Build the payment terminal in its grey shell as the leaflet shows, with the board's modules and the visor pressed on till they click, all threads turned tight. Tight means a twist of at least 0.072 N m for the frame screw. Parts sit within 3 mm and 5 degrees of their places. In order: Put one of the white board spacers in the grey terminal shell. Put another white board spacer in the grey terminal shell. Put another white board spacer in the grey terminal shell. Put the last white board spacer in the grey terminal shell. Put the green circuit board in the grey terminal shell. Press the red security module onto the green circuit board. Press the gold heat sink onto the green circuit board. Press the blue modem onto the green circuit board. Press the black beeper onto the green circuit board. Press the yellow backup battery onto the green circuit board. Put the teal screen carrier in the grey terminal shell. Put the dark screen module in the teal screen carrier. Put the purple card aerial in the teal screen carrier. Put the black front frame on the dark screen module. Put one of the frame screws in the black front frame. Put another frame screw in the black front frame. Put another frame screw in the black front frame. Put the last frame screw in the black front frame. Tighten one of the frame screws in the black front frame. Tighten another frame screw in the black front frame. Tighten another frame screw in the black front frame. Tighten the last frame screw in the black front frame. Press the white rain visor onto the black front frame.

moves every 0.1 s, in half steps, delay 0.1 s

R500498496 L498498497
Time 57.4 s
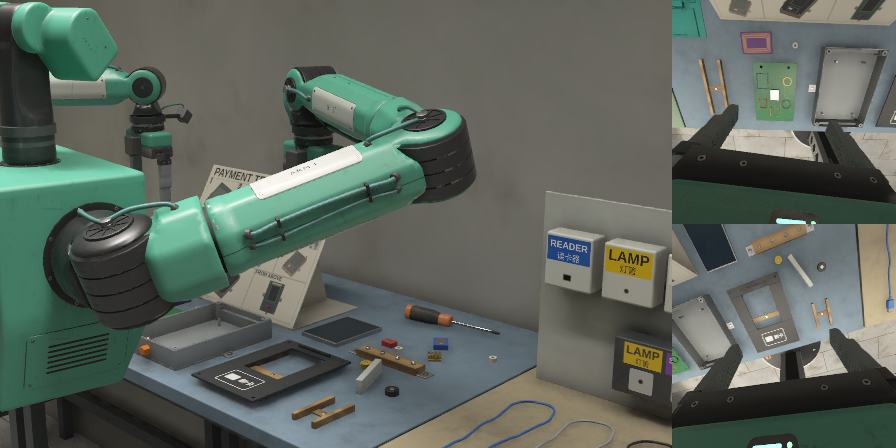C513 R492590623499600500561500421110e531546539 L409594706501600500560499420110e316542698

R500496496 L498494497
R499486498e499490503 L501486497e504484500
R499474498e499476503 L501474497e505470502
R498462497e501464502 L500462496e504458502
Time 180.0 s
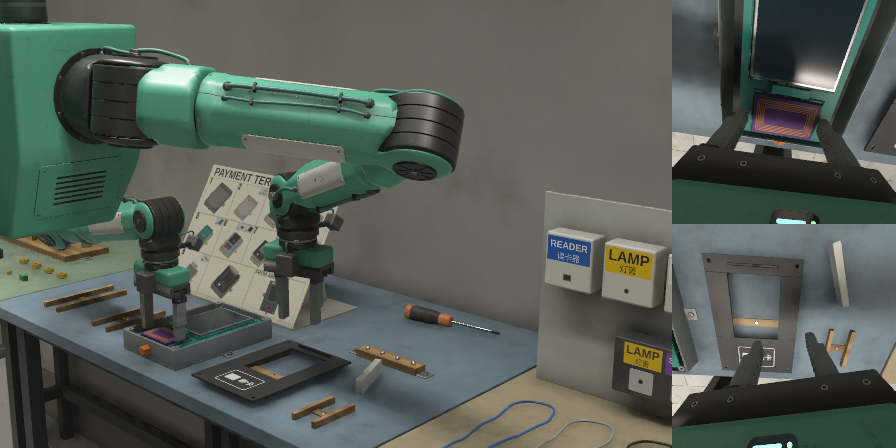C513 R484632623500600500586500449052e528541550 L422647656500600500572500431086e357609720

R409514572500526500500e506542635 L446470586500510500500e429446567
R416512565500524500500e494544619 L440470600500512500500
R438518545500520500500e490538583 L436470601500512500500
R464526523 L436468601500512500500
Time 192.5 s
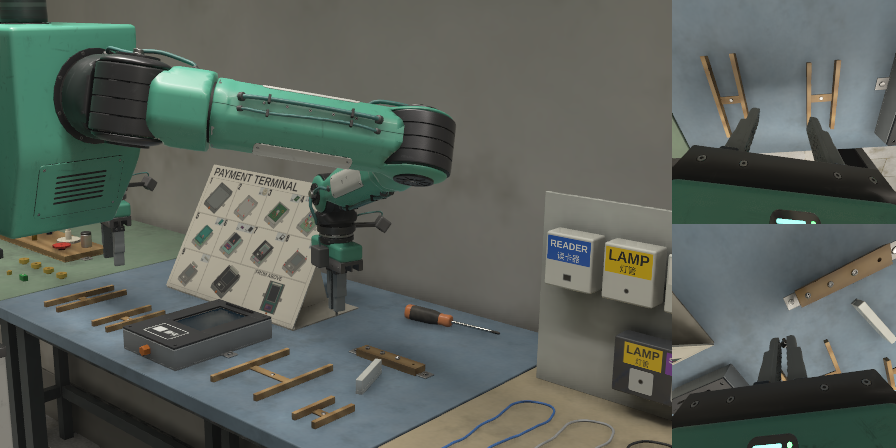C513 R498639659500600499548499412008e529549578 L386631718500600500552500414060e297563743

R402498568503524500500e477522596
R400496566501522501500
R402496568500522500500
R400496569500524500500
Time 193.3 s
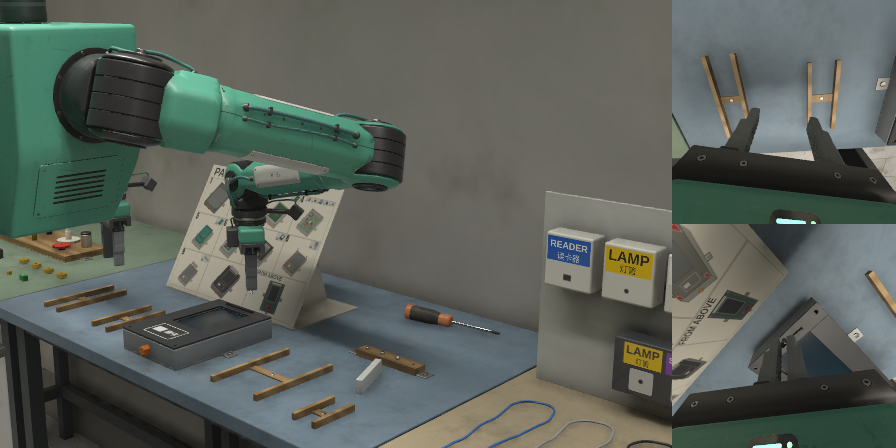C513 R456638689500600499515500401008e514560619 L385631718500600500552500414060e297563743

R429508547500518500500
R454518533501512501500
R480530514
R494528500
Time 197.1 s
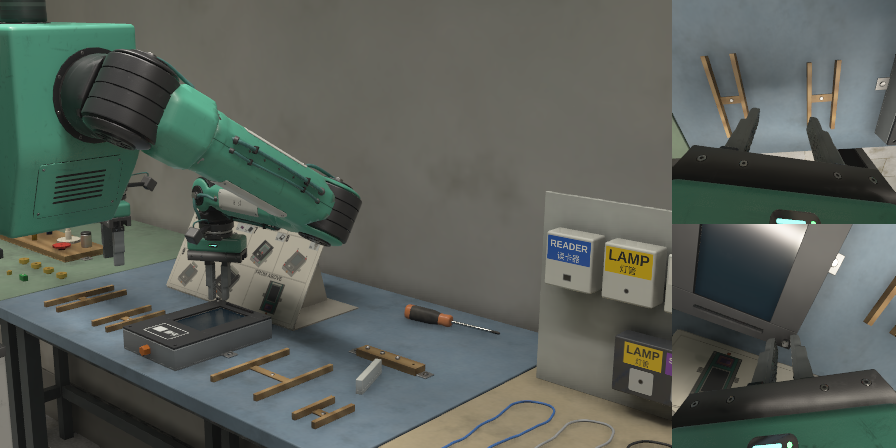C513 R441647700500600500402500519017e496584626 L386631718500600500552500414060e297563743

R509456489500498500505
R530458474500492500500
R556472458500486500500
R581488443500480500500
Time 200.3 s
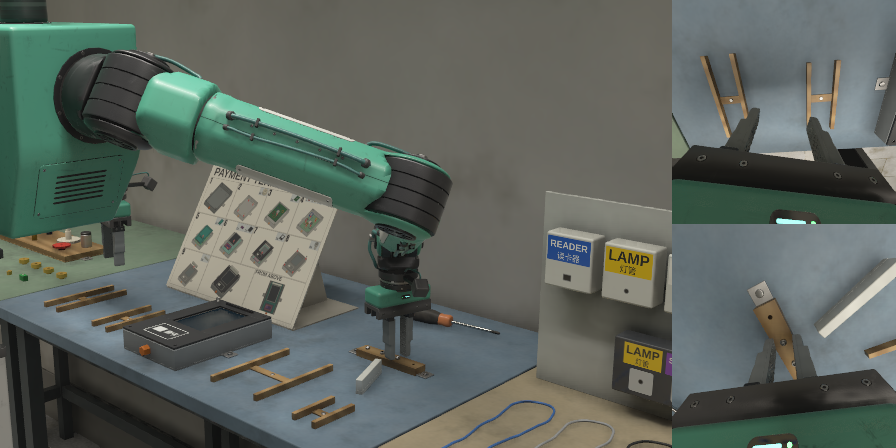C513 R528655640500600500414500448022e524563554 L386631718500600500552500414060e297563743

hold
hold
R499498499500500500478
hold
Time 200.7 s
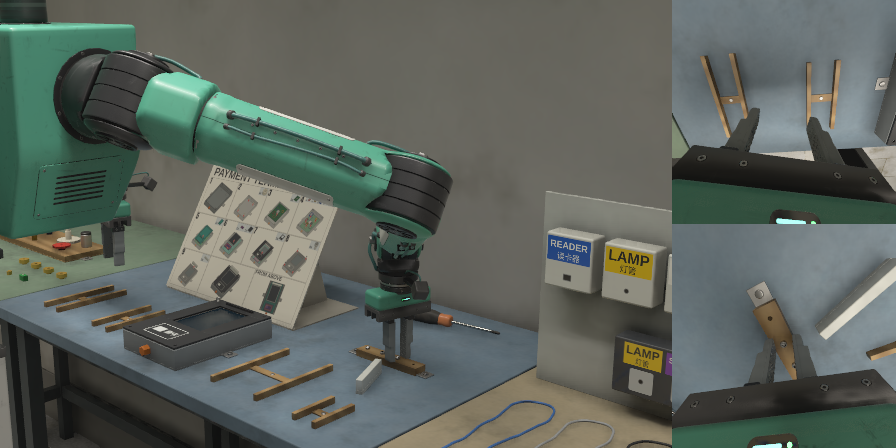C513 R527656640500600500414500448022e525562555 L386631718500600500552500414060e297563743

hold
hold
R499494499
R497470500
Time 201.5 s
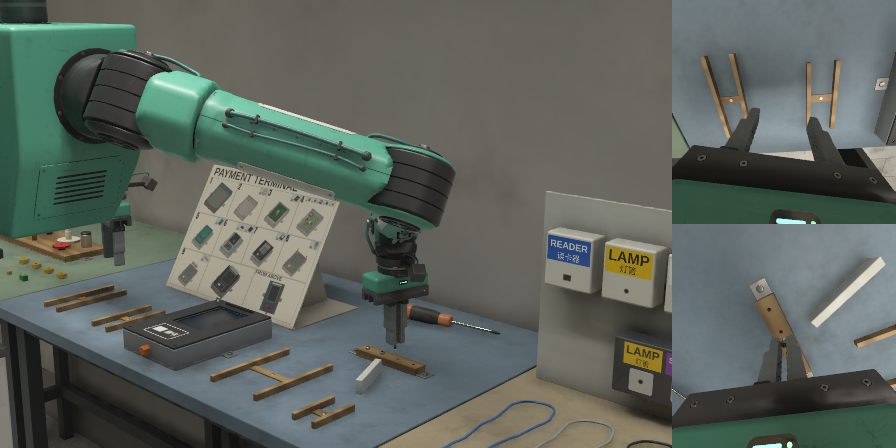C513 R525647640500600500414500448007e525559553 L386631718500600500552500414060e297563743

R385484521
R375494522
R371494523
R375494522e497528561
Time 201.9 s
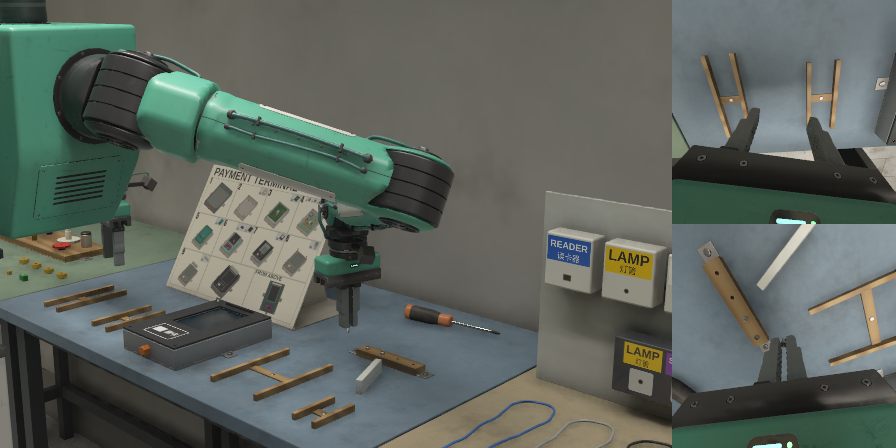C513 R502642645500600500414500448007e525562558 L386631718500600500552500414060e297563743

R373494520e494530569
R372494522e489536576
R375496522
R372496522
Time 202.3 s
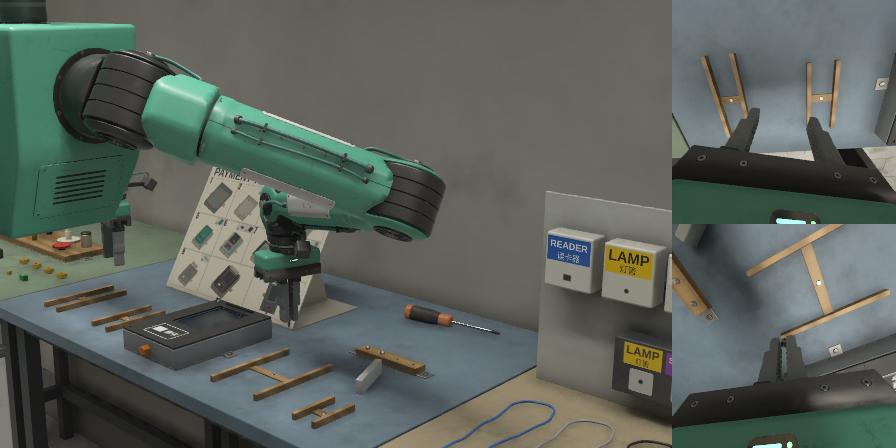C513 R475641649500600500414500448007e524568572 L386631718500600500552500414060e297563743

R373494520
R372492522
R373494523
R375494522
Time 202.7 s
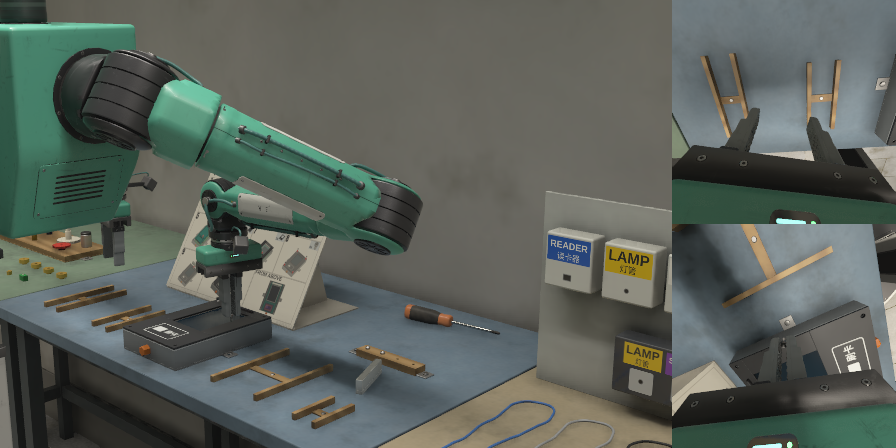C513 R449640654500600499414500448007e517579591 L386631718500600500552500414060e297563743

R373494520
R373494520
R376496520501500501500
R395500517
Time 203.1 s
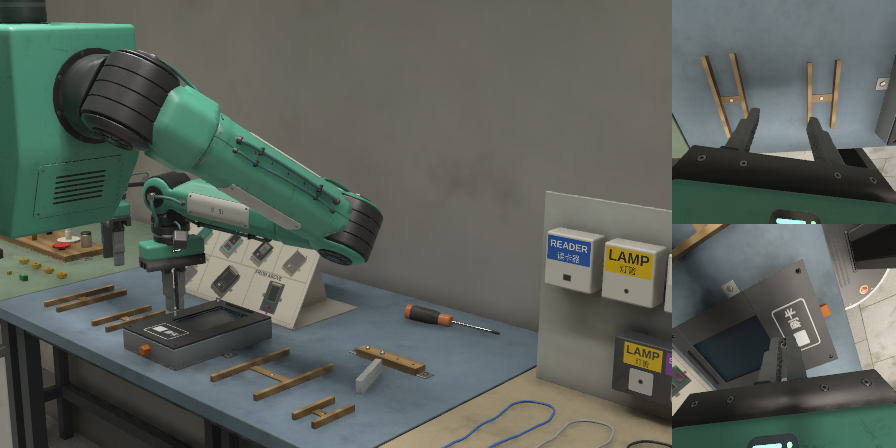C513 R422638659500600499414500448007e502589612 L385631718500600500552500414060e297563743

R420508512
R455522504
R482534501
R499526499
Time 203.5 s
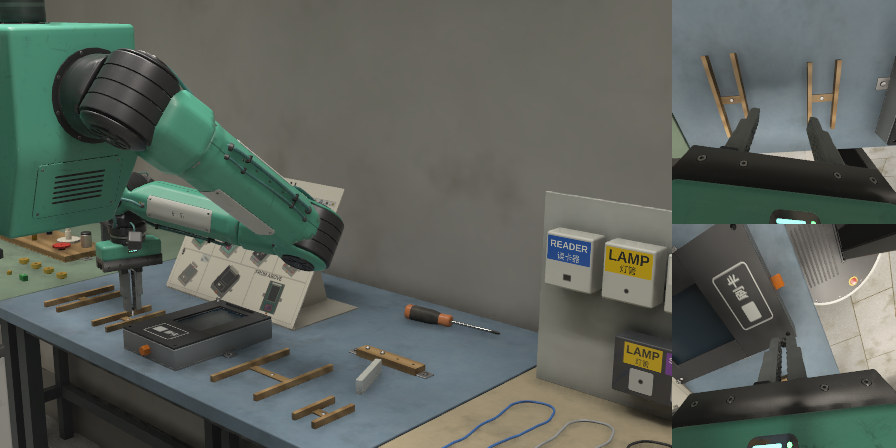C513 R405640662500600500414500448007e489594624 L385631718500600500552500414060e297563743

hold
hold
hold
R500500497
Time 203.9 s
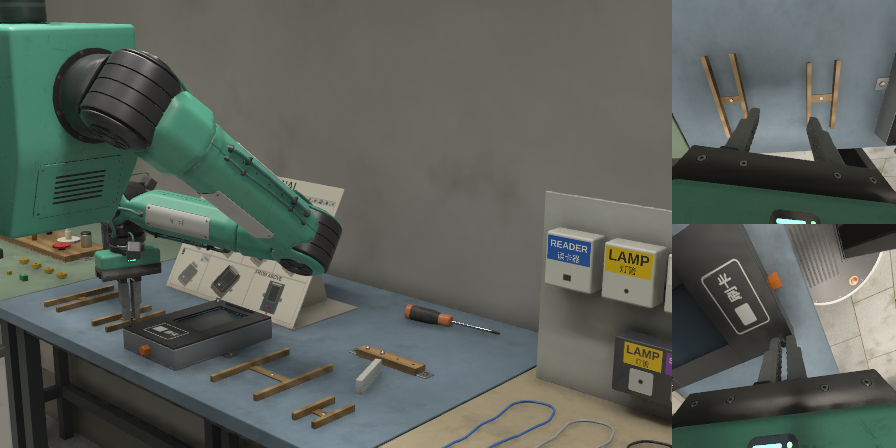C513 R404644662500600500414500448007e488595623 L386631718500600500552500414060e297563743

R497502497
R496504496
R497506497
R499508499
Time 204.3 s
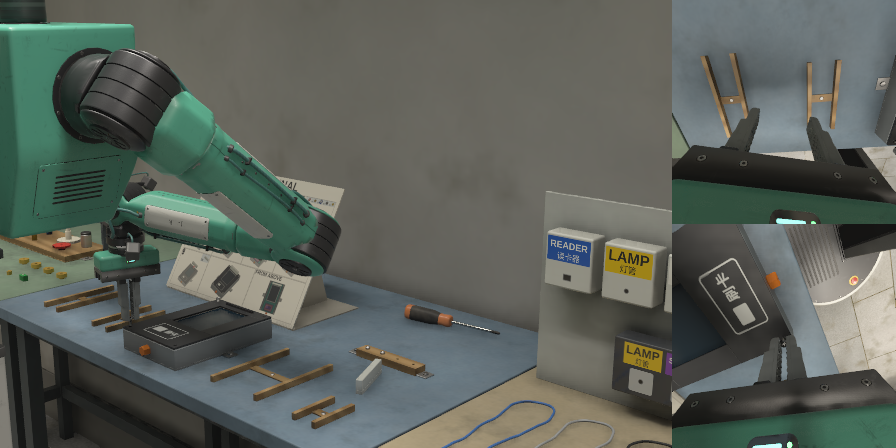C513 R404645662500600500414500448007e488596623 L385631718500600500552500414060e297563743

R500510497
R499510496
R500508497
R500506497
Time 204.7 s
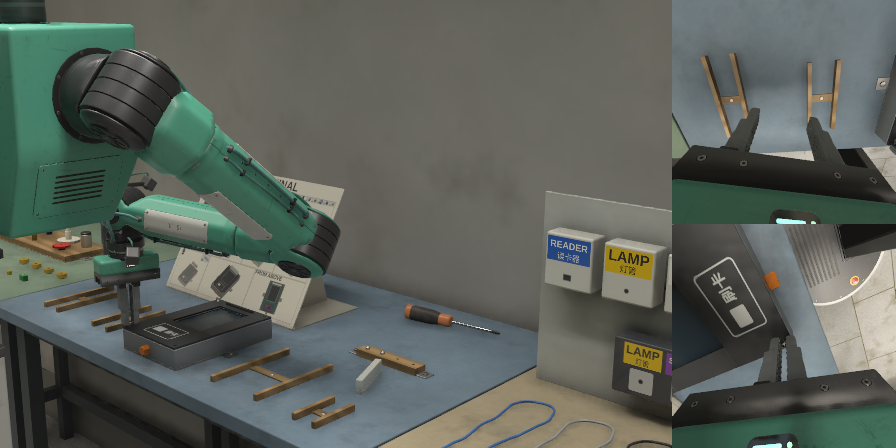C513 R404647662500600500414500448007e488596622 L385631718500600500552500414060e297563743

R500498497
hold
hold
hold
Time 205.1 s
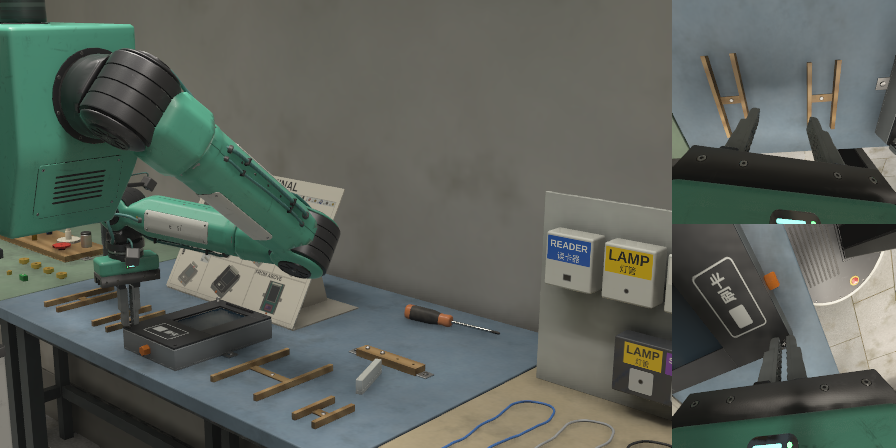C513 R404647662500600500414500448007e488596622 L385631718500600500552500414060e297563743

hold
hold
R500498497501548499500
R500498497501598499500e477544467
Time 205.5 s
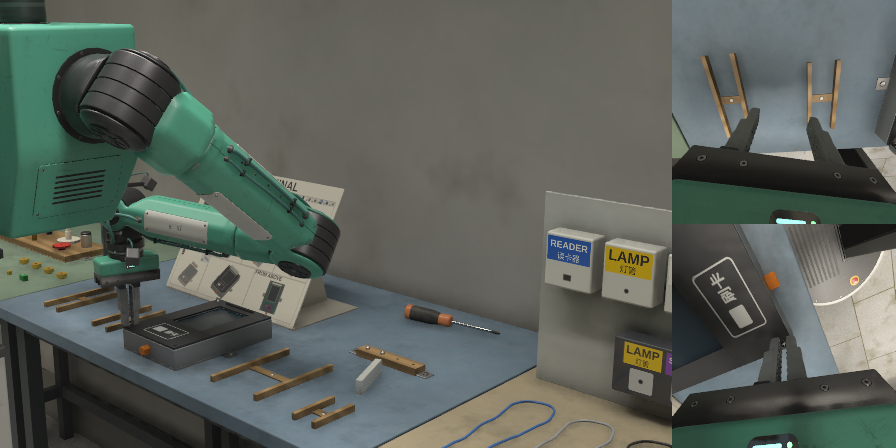C513 R404647662500600500413500450007e488596622 L385631718500600500552500414060e297563743

R500498497501622501500e486526480
R500498497501624501500e497506494
R500498497500622500500e500500500
R502498496500624500500e499502499
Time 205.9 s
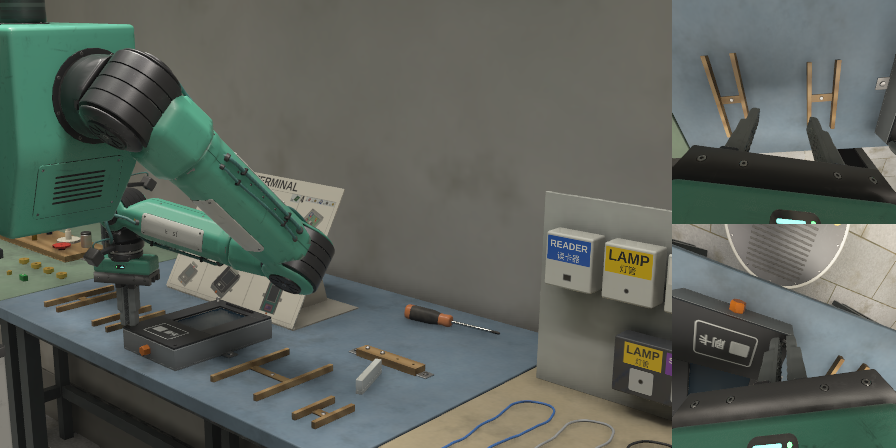C513 R404647662500600500406500534007e485602618 L385631718500600500552500414060e297563743

R502498496500622500500e500502497
R503498497500616500510e503496503
R503498497501574499500e504492507
R500500497501528499500
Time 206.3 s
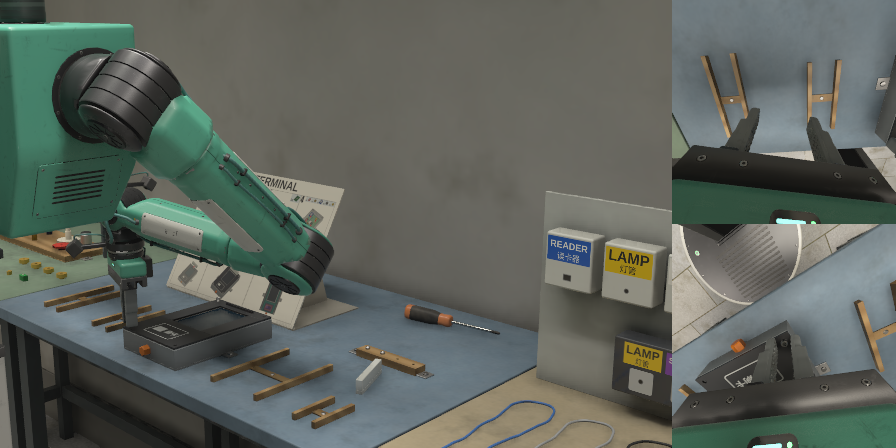C513 R404647662500600500462500593017e485602618 L385631718500600500552500414060e297563743

R499500499500504500500
R500496497
R507480496500496500500
R520468495500490500505
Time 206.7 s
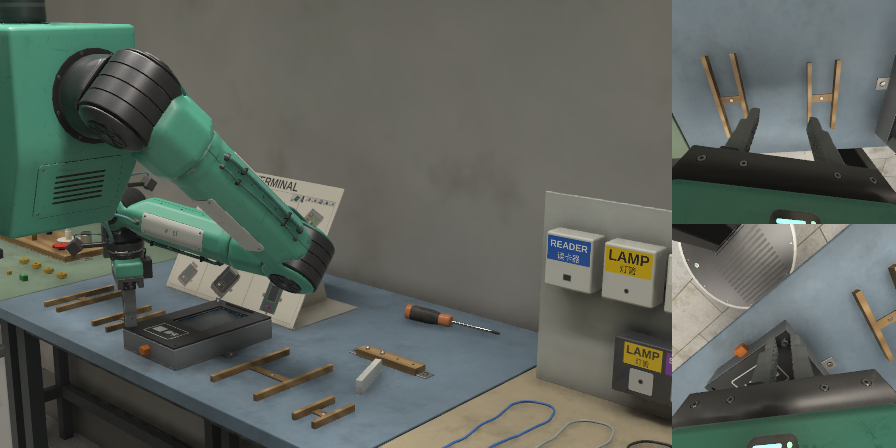C513 R404646662500600500467500594017e485602618 L385631718500600500552500414060e297563743

R554476490500476500500
R590490484500460500500
R617496481500450500500
R625498478500446500500e598424435
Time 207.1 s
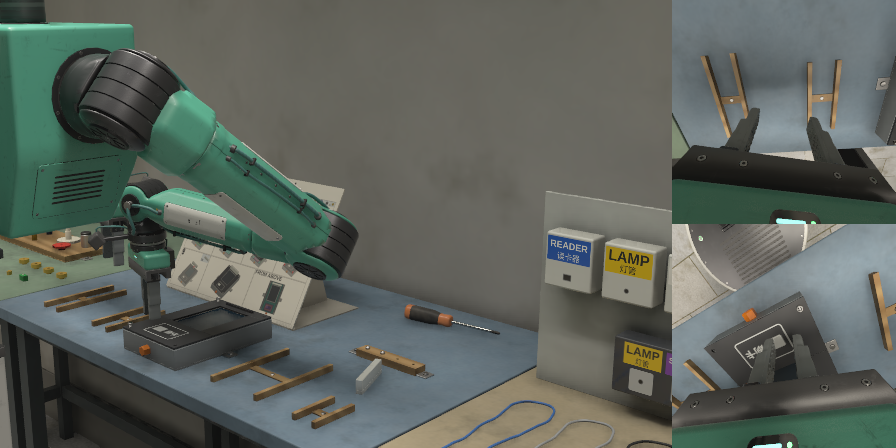C513 R418642660500600500448500585022e495595615 L385631718500600500552500414060e297563743

R628498478500444500500
R628498481500444500500
R628498481500444500500
R628498478499444499500
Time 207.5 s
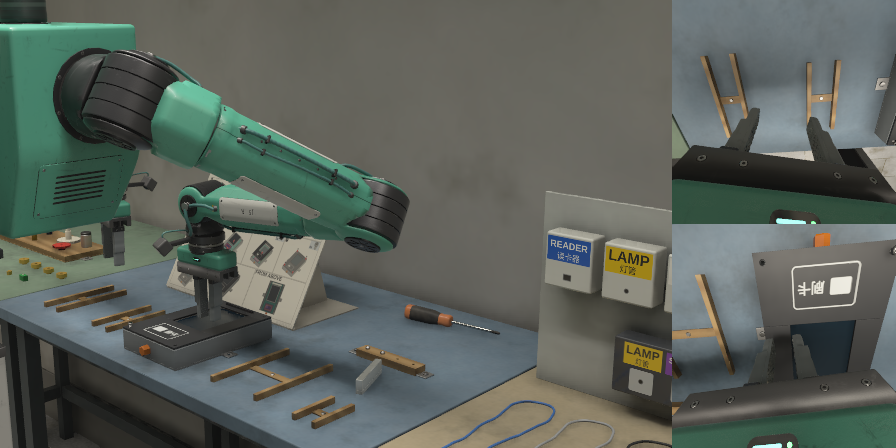C513 R445642657500600500418500558022e514579599 L386631718500600500552500414060e297563743

R631498478499442499500
R629498480500442500500e539428425
R629498480500442500500
R628498481500444500500
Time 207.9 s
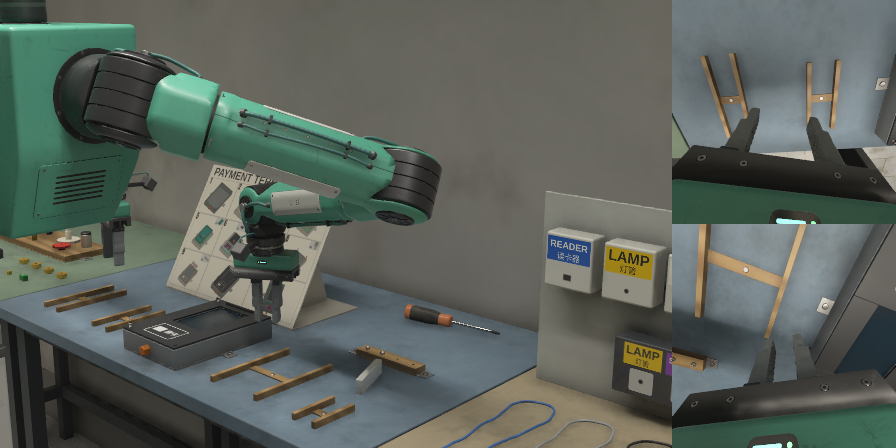C513 R472642653500600500402500520022e525564582 L386631718500600500552500414060e297563743

R627498480499444499500
R629498480500442497500
R627498480500442500500
R622500481500444500500
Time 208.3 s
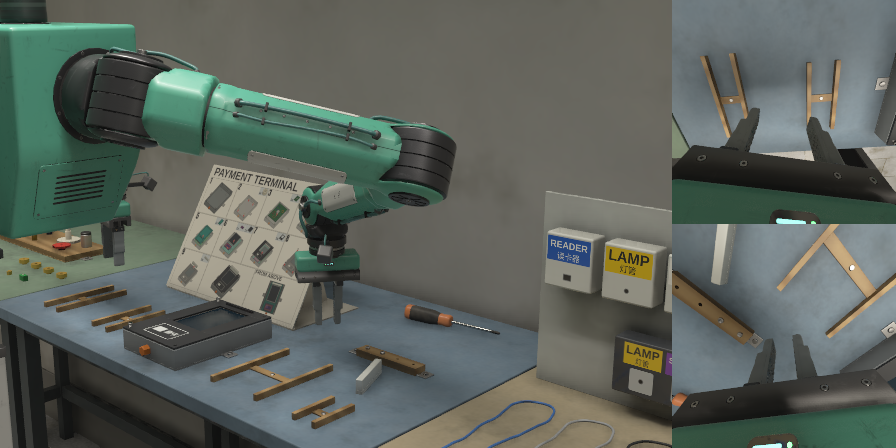C513 R500643649500600500402500479022e528554568 L386631718500600500552500414060e297563743

R608506483500452500500
R581518487500464500500e502488493
R544530491500478497500e500502506
R517538498
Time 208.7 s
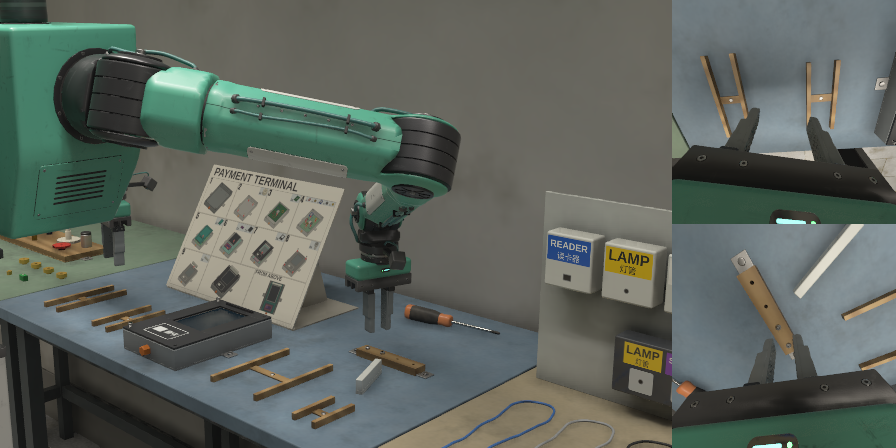C513 R520645646499600500413499450022e529550562 L386631718500600500552500414060e297563743

R499528499500498500500
hold
hold
hold
hold
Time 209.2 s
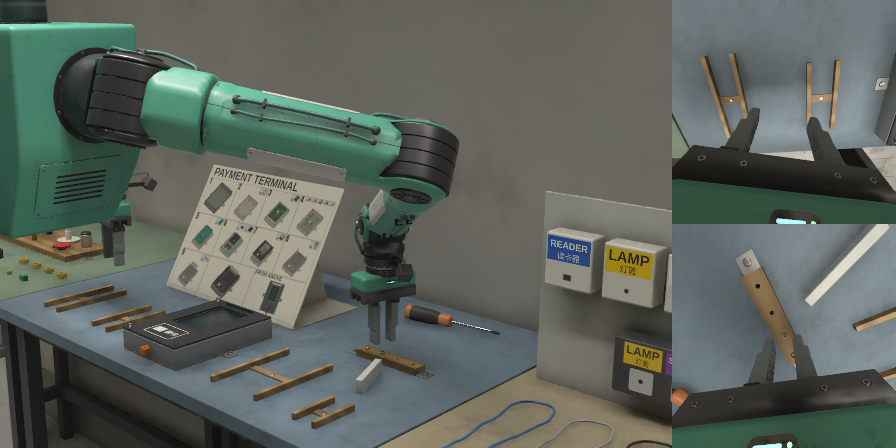C513 R521650646500600500414500448022e528552563 L386631718500600500552500414060e297563743

hold
hold
R497498500
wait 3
R499512499
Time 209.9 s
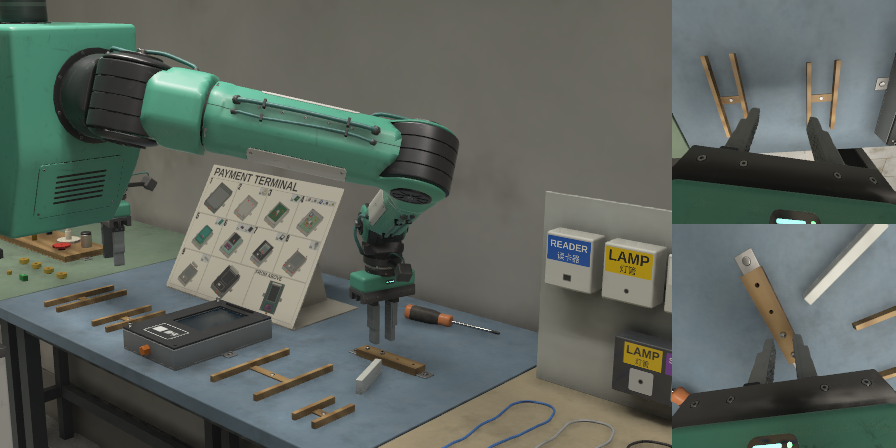C513 R521650646500600500414500448022e528552563 L386631718500600500552500414060e297563743

R501526499
R501528499
R500522497
R497512497
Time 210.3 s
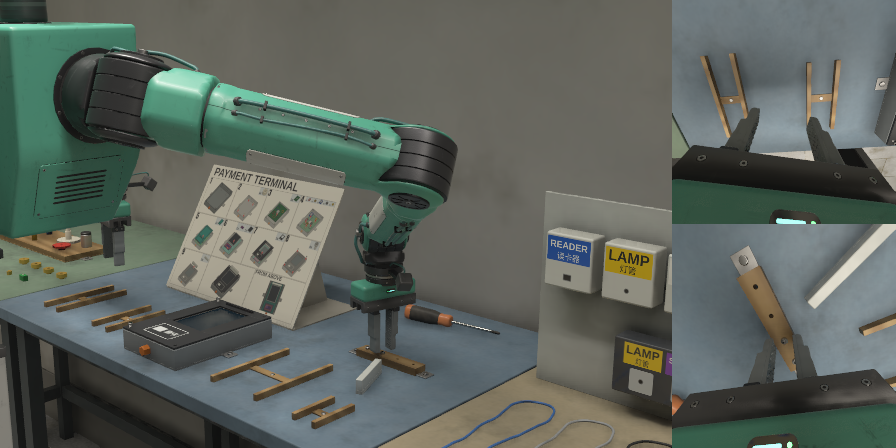C513 R521655646500600500414500448022e528554564 L386631718500600500552500414060e297563743

hold
hold
R500498500500500500478
hold
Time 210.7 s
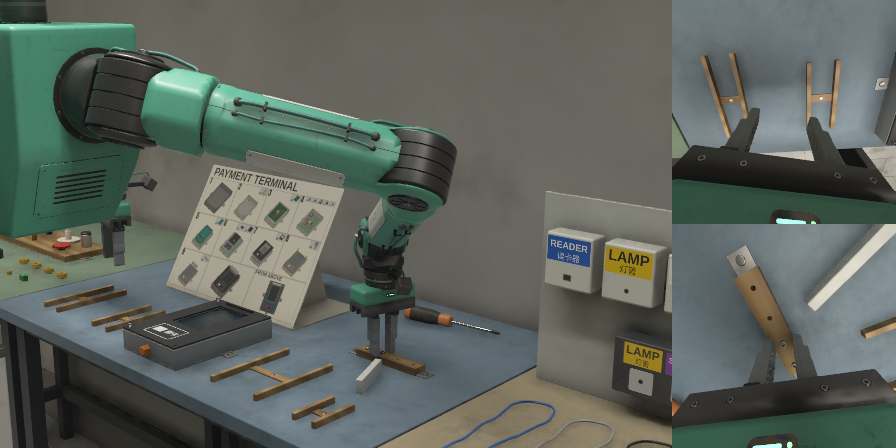C513 R521656646500600500414500448021e528555565 L386631718500600500552500414060e297563743

hold
R499498499
R499494499
R497472497
R492446497
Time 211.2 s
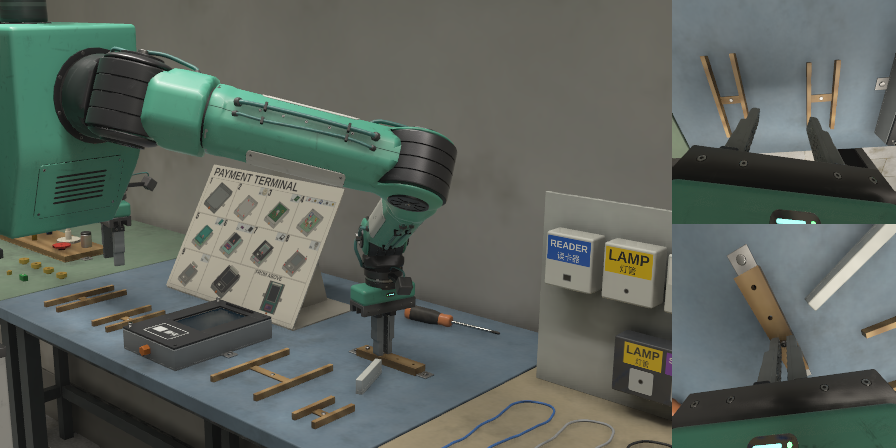C513 R521656646500600500414500448008e528555565 L386631718500600500552500414060e297563743

R469434496
R441440493
R410458492e503488503
R389480490500500500500e501502513
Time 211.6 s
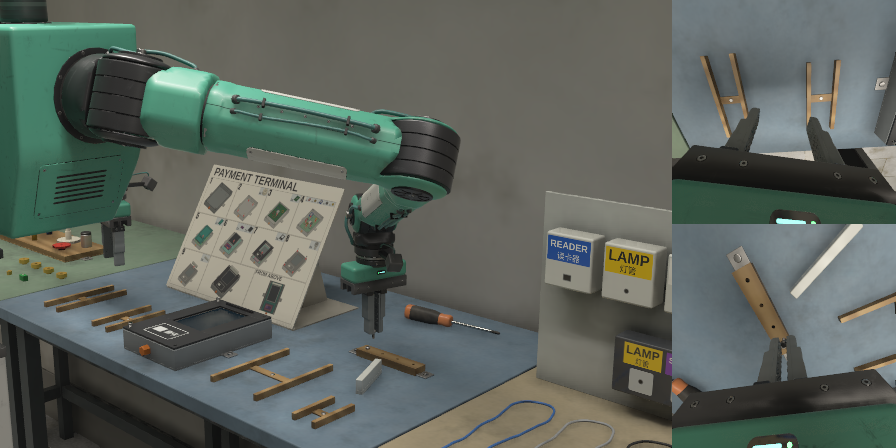C513 R515644646500600500414500448008e528551562 L386631718500600500552500414060e297563743

R376490488e499512523
R376494488500500500500e499518531
R376494488
R376494488
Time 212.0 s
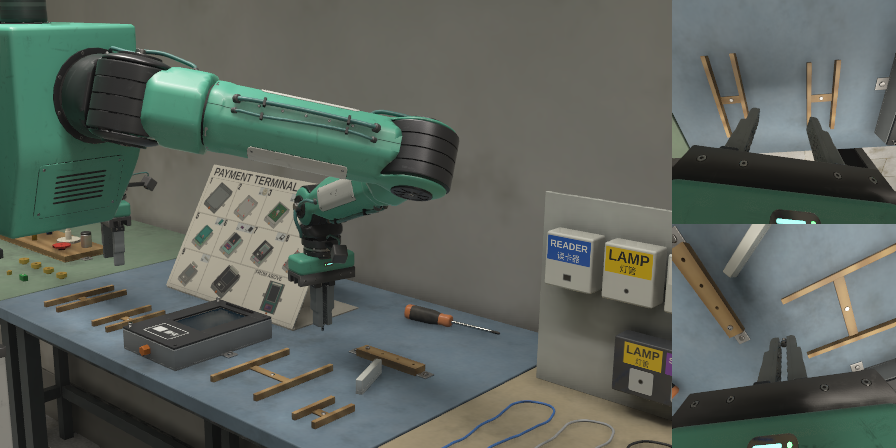C513 R491641644500600500414500448008e528552565 L386631718500600500552500414060e297563743

R379492488
R379492488
R376492488
R376494488e476544586
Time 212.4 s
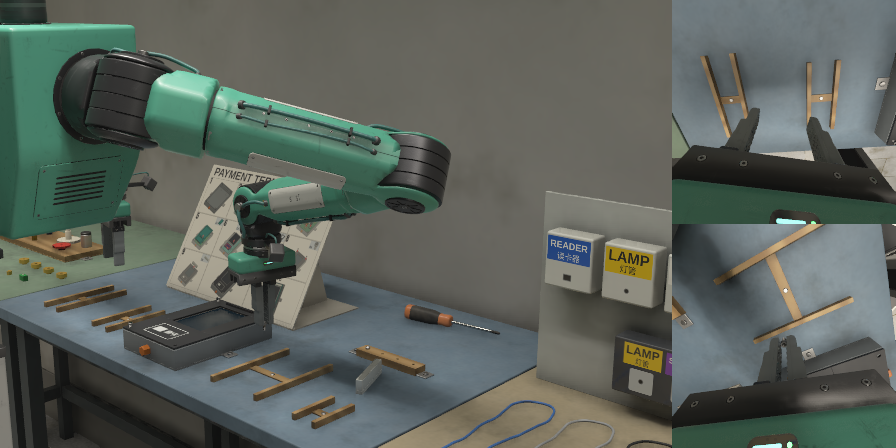C513 R465639641500600500414500448008e527559576 L386631718500600500552500414060e297563743

R379494488
R384494488
R400500490
R427508492
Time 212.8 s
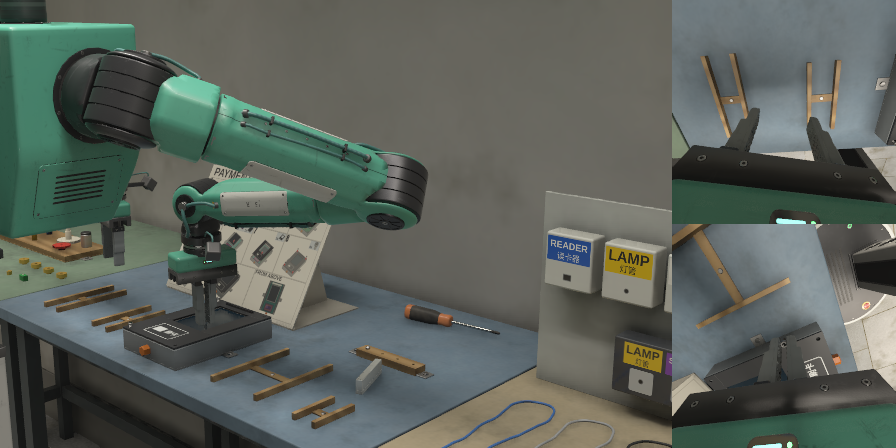C513 R439638639500600500414500448008e520570595 L386631718500600500552500414060e297563743

R458524493
R485532495
R499524496
hold
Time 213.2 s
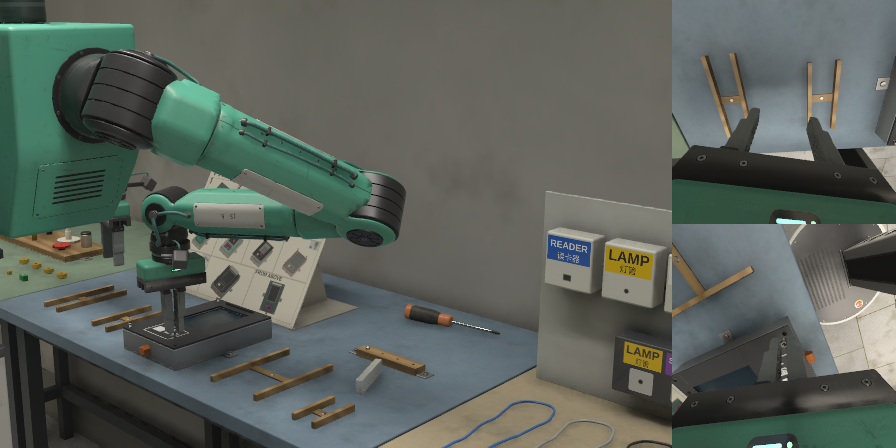C513 R429642638500600500414500448008e514578602 L385631718500600500552500414060e297563743

hold
hold
R499500499
R500502497
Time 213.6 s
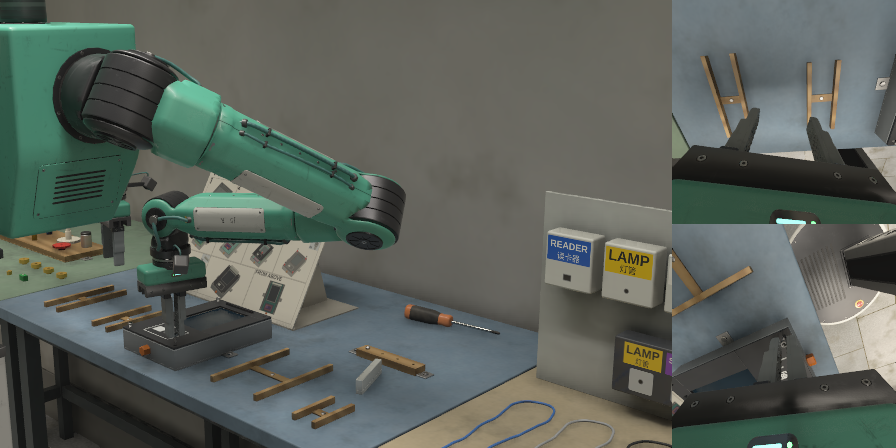C513 R429643638500600500414500448008e514579601 L385631718500600500552500414060e297563743

R499506496
R499508496
R500510497
R500510497
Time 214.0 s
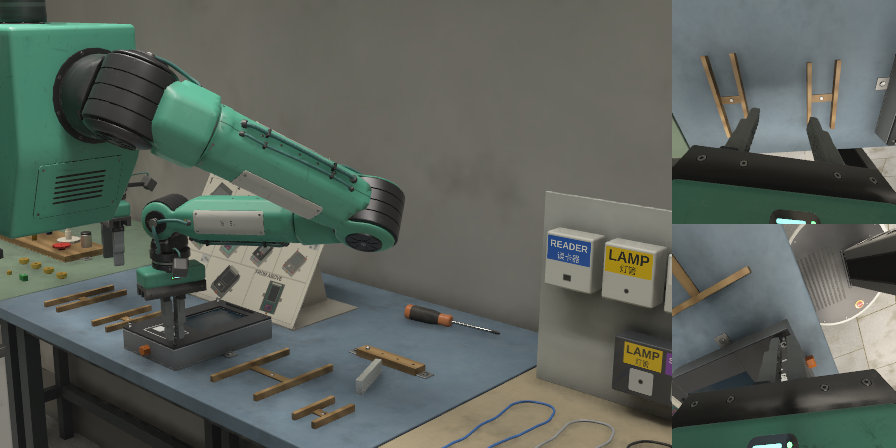C513 R429645638500600500414500448008e513579601 L385631718500600500552500414060e297563743

R500510497
R500510497
R500508497
R500498497
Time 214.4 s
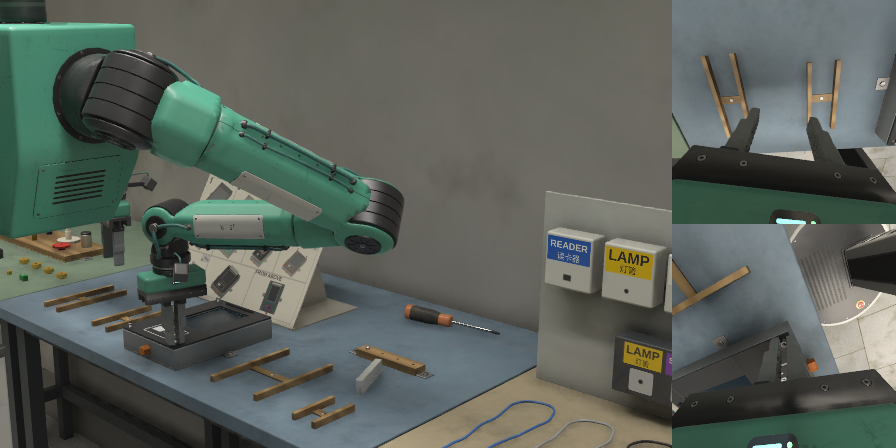C513 R429647638500600500414500448008e513580601 L385631718500600500552500414060e297563743

hold
hold
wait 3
R500498497500548500500
R500498497501598499500
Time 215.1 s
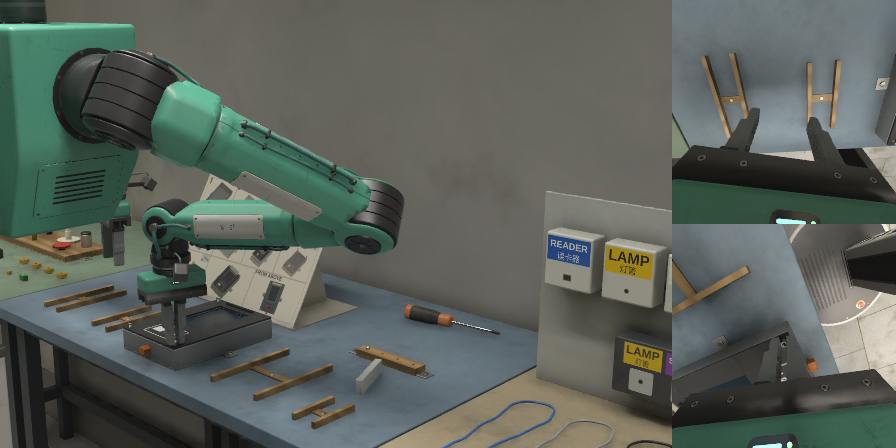C513 R429647638500600500413500451008e513580601 L385631718500600500552500414060e297563743

R500498497503622500500
R500500497503622500500e473558445
R500500497501622501500
R500500497501622501500
